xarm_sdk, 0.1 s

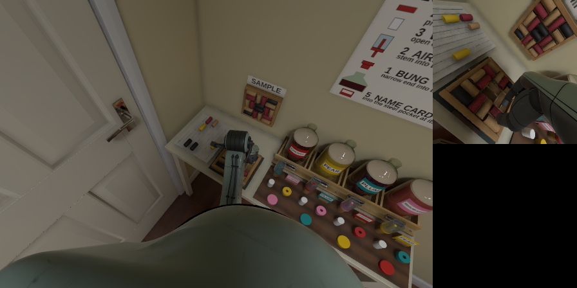R 513 61 62, -25 -12 -96, 96 -16 -23, 8, tips 20 36 148, 21 75 150, 8 53 89, -13 49 79. Base. Head 21 55. Camera 97 26 802, 54 21 -82, 36 -93 0
arm.set_servo_cartesian([512.9, 61.4, 61.9, -166.4, 9.1, 82.8])
arm.set_gripper_position(61)
arm.move_thumb(19.6, 36.4, 148.3)
arm.move_index(20.8, 75.0, 150.1)
arm.move_middle(8.4, 52.6, 88.9)
arm.move_ring(-13.4, 48.6, 78.7)
base.move(0.0, 0.0, 0.0)
head.move(21.3, 54.9)

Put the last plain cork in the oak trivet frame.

arm.set_servo_cartesian([543.6, 92.9, 71.6, -168.6, 7.7, 94.5])
arm.set_gripper_position(76)
arm.move_thumb(19.6, 35.0, 148.5)
arm.move_index(20.5, 76.4, 150.4)
arm.move_middle(8.3, 52.8, 89.8)
arm.move_ring(-13.4, 48.6, 79.3)
base.move(0.1, 0.0, 0.0)
